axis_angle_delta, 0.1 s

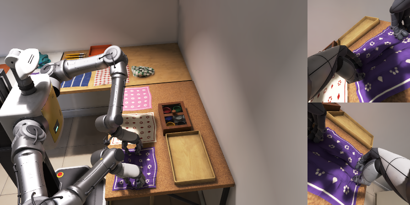R 488 -305 797, 0 0 -100, 100 -2 0, 22, tips 15 31 135, 25 69 135, 6 70 136, -11 69 132. L 491 -126 796, 1 -1 -100, -100 3 -1, 23, tips 15 -31 134, 25 -70 136, 7 -69 135, -11 -69 132. Base. Camera 543 -986 1805, 6 78 -63, 99 -11 -4

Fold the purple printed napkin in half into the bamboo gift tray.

right position: -0.1 0.0 -0.5; rotation: 0.48 0.76 -0.44 0.2; gripper: 0.4; thumb: 0.1 0.7 -0.1; index: 0.0 -0.4 0.0; middle: 0.0 -0.1 -0.1; ring: 0.0 -0.6 0.0
left position: 0.0 0.0 -0.4; rotation: 0.42 0.90 0.11 0.3; gripper: 1.2; thumb: 0.1 -0.5 0.0; index: 0.0 0.7 0.0; middle: 0.0 0.5 0.0; ring: 0.0 0.6 0.0
base: 0.0 0.0 0.0
